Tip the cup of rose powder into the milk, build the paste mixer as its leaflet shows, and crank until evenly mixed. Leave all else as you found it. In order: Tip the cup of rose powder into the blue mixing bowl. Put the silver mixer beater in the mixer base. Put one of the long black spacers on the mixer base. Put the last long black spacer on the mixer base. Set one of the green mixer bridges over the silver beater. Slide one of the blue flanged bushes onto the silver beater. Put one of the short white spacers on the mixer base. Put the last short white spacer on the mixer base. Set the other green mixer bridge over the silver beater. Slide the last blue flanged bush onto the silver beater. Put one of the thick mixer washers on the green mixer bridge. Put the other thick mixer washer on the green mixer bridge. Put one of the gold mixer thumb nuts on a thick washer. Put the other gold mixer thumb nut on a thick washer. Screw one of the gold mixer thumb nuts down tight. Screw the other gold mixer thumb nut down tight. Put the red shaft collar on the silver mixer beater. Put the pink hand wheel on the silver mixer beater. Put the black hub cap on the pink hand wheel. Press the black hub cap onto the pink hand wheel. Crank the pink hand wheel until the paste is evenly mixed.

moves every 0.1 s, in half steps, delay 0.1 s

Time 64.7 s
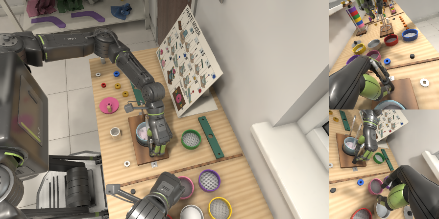C558 R501678290500600500551500586010t515529625i515564626m507544575r490540566l479540559e443636211 L492706337477595480449506586015t515468624i524437625m506438625r490457556l478459551e443658426

Rt500467500i506534500m498529544
Rt501466497i506531497m499557541
Ri506519496m500548522
Ri504508498m503533504
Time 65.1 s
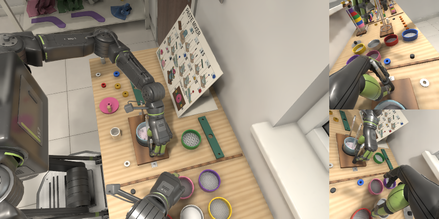C558 R501678290500600500551500586092t515491624i521604625m504593626r490540566l479540559e443636211 L492706337477595480449506586015t515468624i524437625m506438625r490457556l478459551e443658426

Rm502513499
hold
hold
Lt499493498
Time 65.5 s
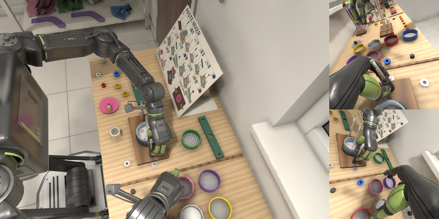C558 R501678290500600500551500586096t515488623i523606624m506606625r490540566l479540559e443636211 L492706337477595480449506586015t515468624i524437625m506438625r490457556l478459551e443658426

Lt500497499i500501500m500502499
Lt500501500i500499500m500499500
Lt500503500i500497500m500497500
Lt500504500i500495500m500496500
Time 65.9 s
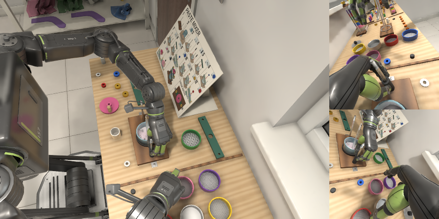C558 R501678290500600500551500586096t515488623i524606624m506606625r490540566l479540559e443636211 L492706337477595480449506586018t514470624i524436625m506437625r490457556l478459551e443658426

Lt501507500i500493500m500493500r500502502l501501502
Li500496500r500501504l500501503
Li500498500r500501503l501503504
Lt500502500r500501506l501501505
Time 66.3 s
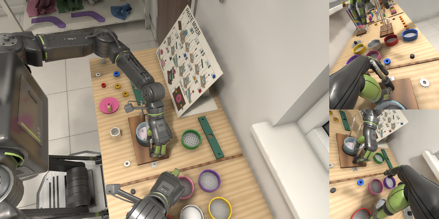C558 R501678290500600500551500586096t515488623i524606624m506606625r490540566l479540559e443636211 L492706337477595480449506586031t515476624i524430625m506430625r490459559l478460553e443658426

L499490502i500499500m500499500
Rt500504501i500496501m500497500 L499478502r500501504l500499503
R502500509500502500500t500516501i500485501m500487500 L498458501r500500502l500500502e507474504
R510506517500504500500i500486501 L498438501r500500502e509462506
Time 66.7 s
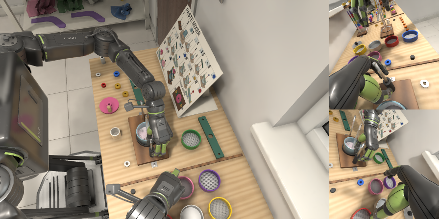C558 R502678290500600500551500586096t516491624i523603625m506604625r490540566l479540559e443636211 L492703338477595480449506586033t515477624i524429625m506429625r490460565l479460558e443657426

R524516533500510500500t499512500i500489500m500487500 L498422501
R539524548500516500500t499511500i500489500m500487501 L498414501t500502500i500498500m500498500
R548532560501520498500t500514500i500489500m500488500e560510541 L495416509
R553534566501522498500i500489500m500488500 L493422519499498502500
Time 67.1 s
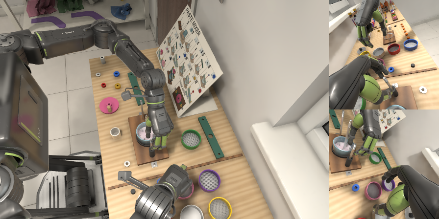C558 R509682298499600500559500581060t515509625i523584626m506585626r490540566l479540559e451638216 L492686338478595480449506586035t515478624i524428625m506428625r490460566l479461559e445648428

R554534570501522498500t500502500i500500499m500499500 L486432538499492502500
R554536570501522498500i500499500m500499500 L478442560500490500500
R556536571501524498500t500499500i500498500m500499500 L473452580500488500500e454472562
R556536569501524498500t500506499i500494500m500495499r500500499l500500499 L468462591499486502500e443476568
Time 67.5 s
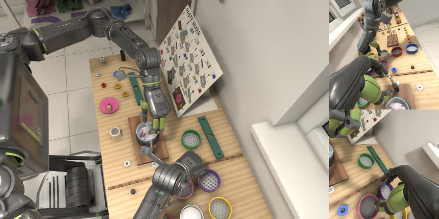C558 R521691313499600501572500570050t515515625i523580625m506580625r490540566l479540559e465641228 L489672348479595479444506583037t515479624i524427625m506427625r490460566l479461559e441641435

R556538569501524498500t500501500i500499500m500499500l500499500 L467472595499486502500
R556536569501524498500t500502500i500499500m500499500r499500500 L468478595499486502500
R556538569501522498500r500500501l500500501 L468484597499484502500
R556536569501522496500t500503500i500498500m500499500 L467490599499484502500
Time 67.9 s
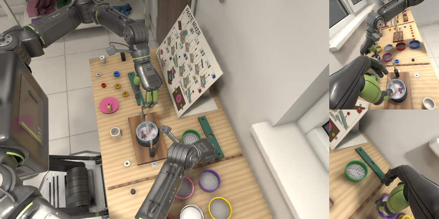C558 R536701331499600501584500554044t515518624i523576625m506577625r490540565l479539559e478648250 L481667372481595475433506574037t515479624i524427625m506427625r490460566l479461559e422637454

R556536569501524496500t500507499i500496499m500496499r500501498l500501498e529518595 L467492599499486502500e419496547
R557536567501524498500t500499500i501500500m500499500r500500501l501500500 L466496597499486502500e417492540
R554534562501522498500t500498500i500501500r500500501l500500501 L466500597499486502500
R547532556501520498500 L468504597501486502500
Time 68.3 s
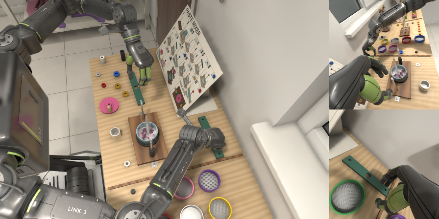C558 R547709344500600502591499541039t515520624i524574625m506575625r490540566l479539559e482651266 L475666391483595473426506567037t515479624i524427625m506427625r490460566l479461559e407637461

R538522543501516496500 L468510595501486502500
R524512525501510498500 L469516593499484502500
R512504509 L470520591499484502500
R504500501501502498500 L470524591499486502500
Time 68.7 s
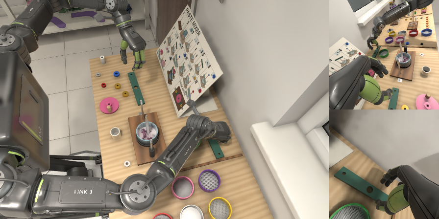C558 R554714353501600502595499532042t515519624i523575625m506575625r490540566l478539560e483654284 L468670415485594470418505557037t515479624i524427625m506427625r490460566l479461559e385638466

L470532589501486502500
L471538587502484501500
L473542586500484500500
L473546586499486502500
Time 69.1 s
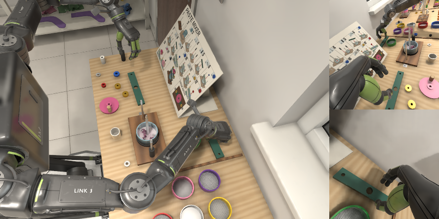C558 R555714353502600502595498531042t515519624i523575625m506575625r490540566l478539560e483655284 L462677433488594469412504548037t515479624i524427625m506427625r490460566l479461559e375637467

L472550583499486502500
L473552580501484502500
L473552580501484502500
L473552580500486500500
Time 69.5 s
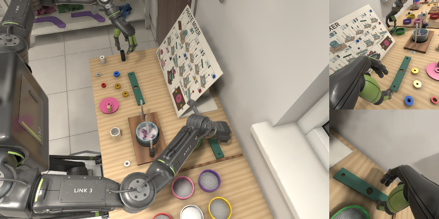C558 R555714353502600502595498531042t515519624i523575625m506575625r490540566l478539560e483655284 L456690454490594467407503536037t515479624i524427625m506427625r490460566l479461559e366637466

L476550576500486500500
L478546569502486501500
L482534551502490501500
L488520530500494500500
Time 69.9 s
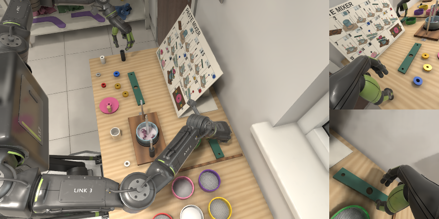C558 R555714353502600502595498531042t515519624i523575625m506575625r490540566l478539560e483655284 L451700468493594466404503528037t515479624i524427625m506427625r490460566l479461559e365637466

L493508512
hold
L499496498502500501500
hold
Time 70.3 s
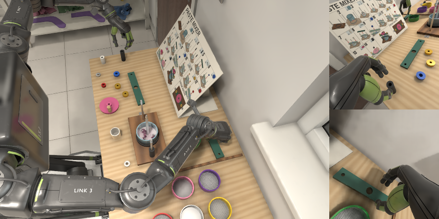C558 R555714353502600502595498531042t515519624i523575625m506575625r490540566l478539560e483655284 L450702471493594465404503526037t515479624i524427625m506427625r490460566l479461559e366638466

hold
hold
L501498496
R499498496 L502498494
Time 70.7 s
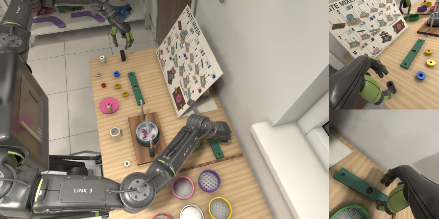C558 R555714353502600502595498531042t515519624i523575625m506575625r490540566l478539560e483655284 L450702471493594466403503526037t515479624i524427625m506427625r490460566l479461559e366638466

hold
L499496496
R497496497
hold
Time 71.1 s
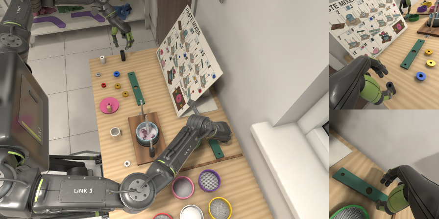C558 R554714352502600502595498531042t515519624i523575625m506575625r490540566l478539560e483655284 L451702471493594466403503526037t515479624i524427625m506427625r490460566l479461559e366638466

L499498498
L497504497
L495512495
L495520495
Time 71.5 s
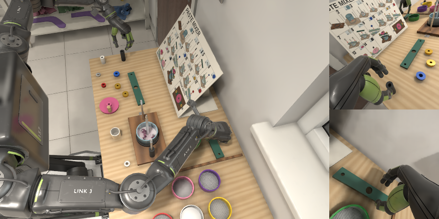C558 R554714352502600502595498531042t515519624i523575625m506575625r490540566l478539560e483655284 L450703471493594466403503526037t515479624i524427625m506427625r490460566l479461559e366638466

L495526495499500502500
L495524495
L497520495
R499498498 L499514498
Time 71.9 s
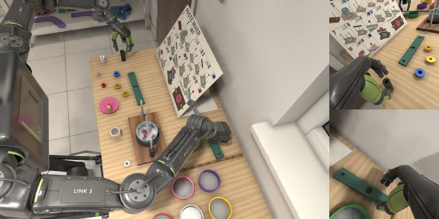C558 R554714352502600502595498531042t515519624i523575625m506575625r490540566l478539560e483655284 L450709470492593465403502526037t515479624i524427625m506427625r490460566l479461559e367639466

L499506498
hold
L499498498
Lt500494500i500507500m500506500
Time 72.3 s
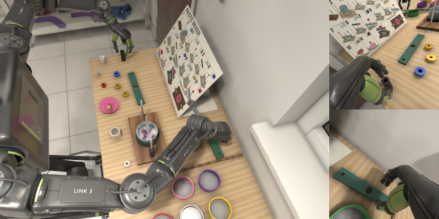C558 R555714352502600502595498531042t515519624i523575625m506575625r490540566l478539560e483655284 L450710470492593465403502526037t515479624i524427625m506427625r490460566l479461559e367640466

Lt500489500i500511500m500511500
Lt500489500i500512500m500511500
Lt501500500i500501500m500501500
Lt501497499i499502499m500501499r500500498l500500499
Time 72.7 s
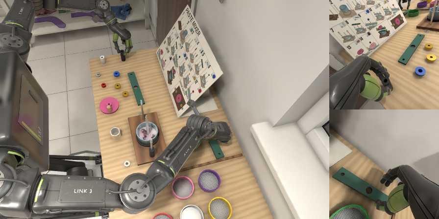C558 R554714352502600502595498531042t515519624i523575625m506575625r490540566l478539560e483655284 L450710470492593465403502526017t515470624i524438626m506437625r490460566l479461559e367640466

Lt501493498i499503499m500502499r500500497l501500497
Lt500492498i499504499m500504499r500500497
Lt500495499r500500497l501499497
Lt500497499m500502499r500500497
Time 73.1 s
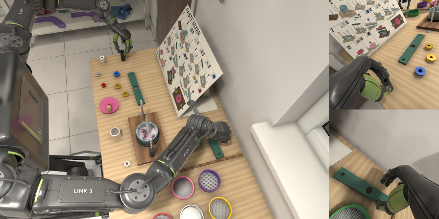C558 R554714352502600502595498531042t515519624i523575625m506575625r490540566l478539560e483655284 L450710470492593465403502526016t515469624i523438625m506437625r490460563l479460556e367640466

Li500502499r500500497l500500498
Lr500499498l500500498
L499496498i500502500m500501500r500499498l500499498
L499490498
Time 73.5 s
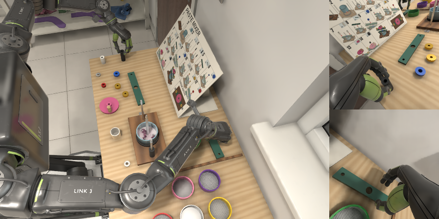C558 R554714352502600502595498531042t515519624i523575625m506575625r490540566l478539560e483655284 L450710470492593465403502526017t515469624i524438625m506437624r490460560l479460554e367640466

L500478494
L505462483501502498500
L508448469501504498500
L513436452500508500500
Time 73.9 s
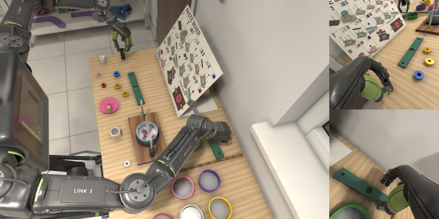C558 R554714352502600502595498531042t515519624i523575625m506575625r490540566l478539560e483655284 L451703467493594466404503527017t515469623i524438625m506437625r490459559l479459553e365638466

L518428441500510500500
L522426433500510500500
L522426431500512500500t501496499m500503499r500499499
L523426430500512500500e517496505
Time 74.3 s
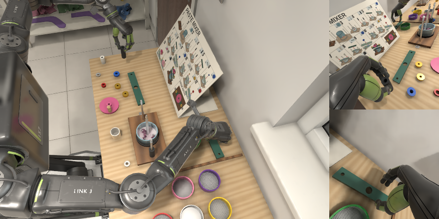C558 R555714352502600502595498531042t515519624i523575625m506575625r490540566l478539560e483655284 L455690455490594467406502534017t515469623i524438625m506437625r490459559l479459553e365636466

L521428427500512500500e523496506
L522434425498510499500e530498506
L525442420498510499500e538502506
L527448416500512500500e547502504
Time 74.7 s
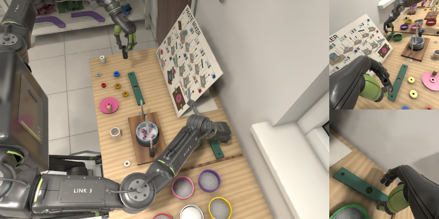C558 R554714352502600502595498531042t515519624i523575625m506575625r490540566l478539560e483654284 L461674437487594467410503543017t516469623i524438625m506438625r490458558l479459553e371636466

L528456412500512500500e555504502
L529466408498510499500e558502501
L529476406500510500500
L530486404500512500500
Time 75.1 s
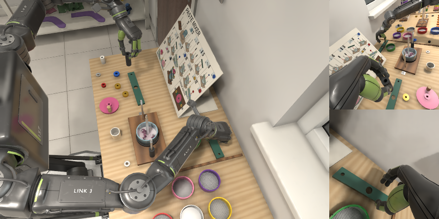C558 R555714352502600502595498531042t515519624i523575625m506575625r490540566l478539560e483654284 L467666417484594469414502550017t516469623i524438625m506438625r490458558l479459553e384636467

L530494402498512499500
L530496402498510499500
L532496403501510498500
L530498402501510498500e581498474
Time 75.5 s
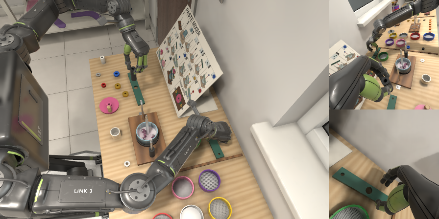C558 R555714352502600502595498531042t515519624i523575625m506575625r490540566l478539560e483654284 L474666399482594470418502557017t516469623i524438625m506438625r490458558l479459553e396637465

L529500408500510500500e578494471
L522504425500508500500
L514508446500506500500t500495499i500503499
L508504471
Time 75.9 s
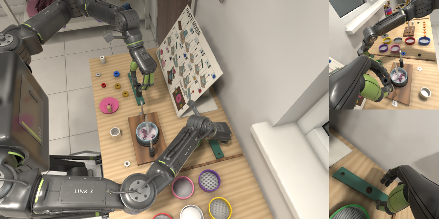C558 R555714352502600502595498531042t515519624i523575625m506575625r490540566l478539560e483654284 L480667380480594472422502563017t516469623i524438625m506438625r490458558l479459553e415637458

L501506488
hold
L498500499
Lt500496499
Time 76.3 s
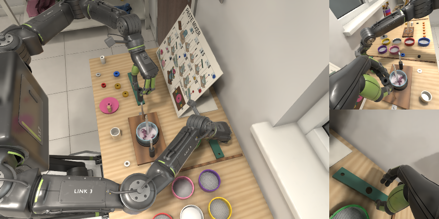C558 R555714352502600502595498531042t515519624i523575625m506575625r490540566l478539560e483654284 L480668378480594471422502563016t515469624i524438625m506438625r490458558l479459553e416638457

hold
hold
hold
hold
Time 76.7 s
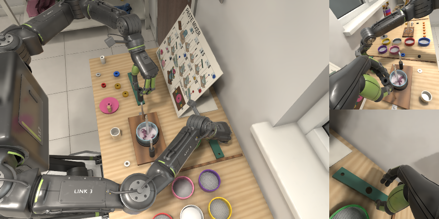C558 R555714352502600502595498531042t515519624i523575625m506575625r490540566l478539560e483654284 L480668378480594471422502563016t515469624i524438625m506438625r490458558l479459553e416638457

L498498499
hold
hold
hold
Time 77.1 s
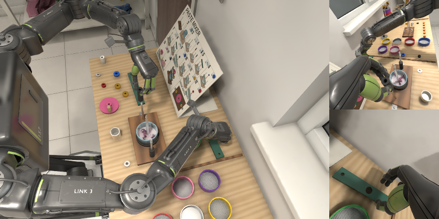C558 R555714352502600502595498531042t515519624i523575625m506575625r490540566l478539560e483654284 L480668379480594471422502563016t515469624i524438625m506438625r490458558l479459553e416638457

hold
L497500497502502499500
L497502497503502497500
L499502496503500497500
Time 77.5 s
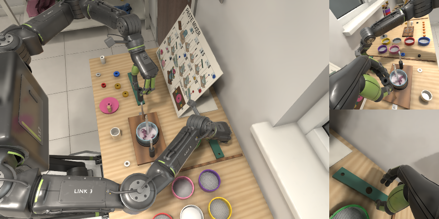C558 R555714352502600502595498531042t515519624i523575625m506575625r490540566l478539560e483654284 L480668379480594472423502563016t515469624i524438625m506438625r490458558l479459553e416638457

L499504498
L497508497501500498500
L499516498
L499524498501500498500
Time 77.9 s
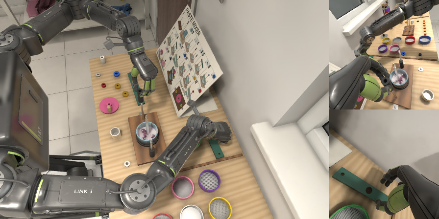C558 R555714352502600502595498531042t515519624i523575625m506575625r490540566l478539560e483654284 L481671378482595473423503563016t515469624i524438625m506438625r490458558l479459553e416639457

L499534498
L499544498
L499550498
L498552499
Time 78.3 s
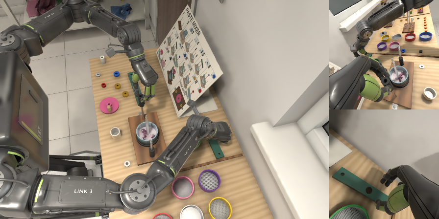C558 R555714352502600502595498531042t515519624i523575625m506575625r490540566l478539560e483654284 L481681378482595473423503563016t515469624i524438625m506438625r490458558l479459553e415643457

L498552499t501496499
L499552498e499518498
L497552497e501516496
L499552498
